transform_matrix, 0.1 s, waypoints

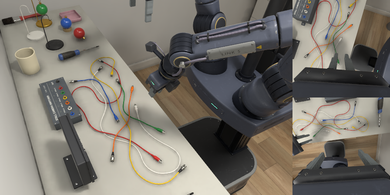R 405 -185 1146, 0 0 -100, 0 -100 0, 110. L 445 24 965, 9 -36 -93, -97 -25 0, 22. Base. Camera 747 507 1521, -34 -61 -72, -89 45 4
right matrix: 1.000 -0.001 -0.001 0.405 -0.001 -1.000 0.000 -0.185 -0.001 0.000 -1.000 1.146; gripper: 0.110
left matrix: 0.235 -0.968 0.090 0.445 -0.899 -0.251 -0.359 0.024 0.370 0.003 -0.929 0.965; gripper: 0.022
base: 0.000 0.000 0.000

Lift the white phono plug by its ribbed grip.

right matrix: 1.000 -0.001 -0.001 0.406 -0.001 -1.000 0.000 -0.185 -0.001 0.000 -1.000 1.146
left matrix: 0.039 -0.999 0.015 0.455 -0.900 -0.042 -0.433 -0.004 0.434 0.004 -0.901 0.939
